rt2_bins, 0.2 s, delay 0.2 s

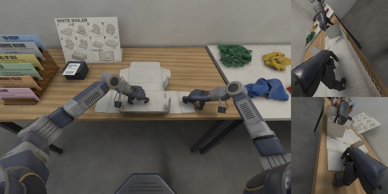R 511 -259 781, 7 12 -99, 44 89 14, 31, tips 15 15 108, 16 79 109, 6 44 74, -10 41 66, -22 39 59. L 526 39 791, 15 1 -99, -10 100 -1, 42, tips 14 -8 117, 14 -86 118, 6 -43 74, -10 -40 66, -21 -39 60. Base. Head 0 52. Camera 106 -1 1377, 62 0 -78, 0 -100 0

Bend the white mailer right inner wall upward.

0 128 128 135 153 128 128 171 129 127 128 128 128 128 128 128 128 128 128 128 128 128 128 128 128 128 128 128 128 145 129 128 128 128 128 128 128 128 128 128 128 128 128 128 128 128 128 128 128 128
